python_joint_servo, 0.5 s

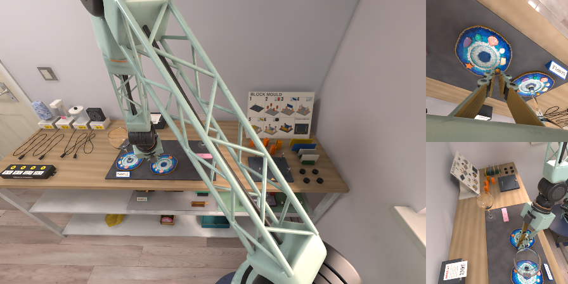R joints -15 46 122 36 -18 -15, 810 154 51, 48 -5 -88, 10 99 0, 12. Torso joints 147. Base. Camera 54 171 784, 66 -34 -67, -46 -89 0
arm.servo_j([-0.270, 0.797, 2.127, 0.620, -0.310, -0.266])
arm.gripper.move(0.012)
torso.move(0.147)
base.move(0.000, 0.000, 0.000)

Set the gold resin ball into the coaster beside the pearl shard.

arm.servo_j([-0.270, 0.801, 2.127, 0.612, -0.313, -0.257])
arm.gripper.move(0.027)
